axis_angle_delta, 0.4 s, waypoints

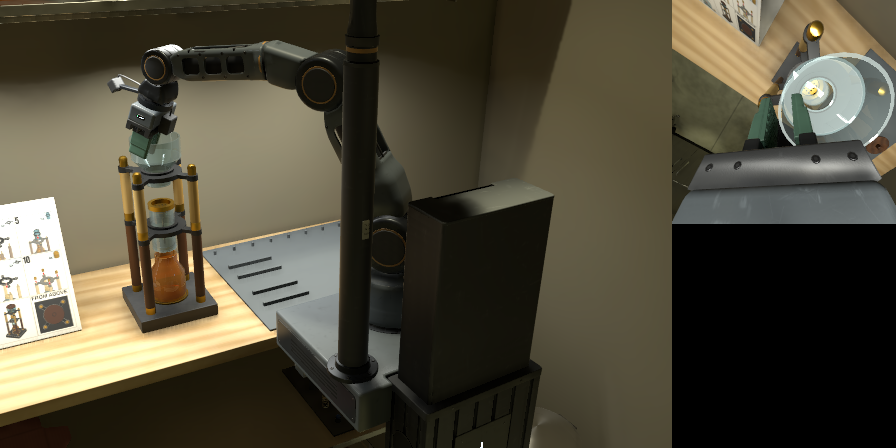R 486 341 407, 27 24 -93, 69 -73 1, 21. Base. Camera -929 735 880, 78 -47 -41, -51 -86 2

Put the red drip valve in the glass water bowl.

position: -0.6 -1.6 4.6; rotation: 0.03 -0.05 1.00 1.0
base: 0.0 0.0 0.0
